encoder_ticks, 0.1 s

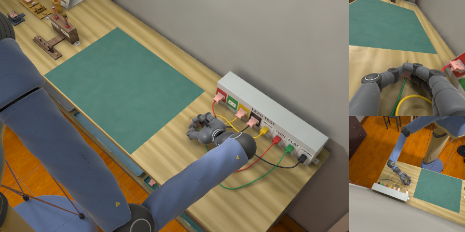R joints -43 31 54 88 -70 13 84, 276 -760 25, 71 34 -62, 57 -79 21, 4, tips 0 -18 177, 15 -2 169, -15 19 176. Torso joints 894. Base. Camera -528 -655 1261, 56 -1 -83, -2 -100 0
1556,2398,2658,3044,1249,2191,3002,4,0,-18,177,15,-2,169,-15,19,176,894,0,0,2048

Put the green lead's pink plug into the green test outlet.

1548,2399,2669,3058,1244,2192,3016,0,0,-7,173,15,-1,169,-16,6,171,894,0,0,2048
